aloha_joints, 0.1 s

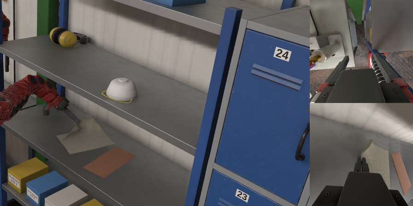R joints 2 23 -19 5 -56 -27 41, 781 -53 50, 53 -46 -71, -19 -89 42, 2. L joints 68 36 -30 5 18 -40 0, 623 357 236, 0 0 -100, 0 -100 0, 80. Torso joints 801. Camera -446 -1409 1057, 73 53 -43, 63 -76 13
[1.191, 0.632, -0.524, 0.089, 0.322, -0.690, -0.008, 1.00, 0.027, 0.400, -0.332, 0.082, -0.981, -0.468, 0.707, 0.02, 0.801]

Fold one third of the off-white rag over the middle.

[1.190, 0.632, -0.524, 0.090, 0.322, -0.691, -0.007, 1.00, 0.047, 0.395, -0.365, 0.070, -1.043, -0.459, 0.685, 0.00, 0.801]
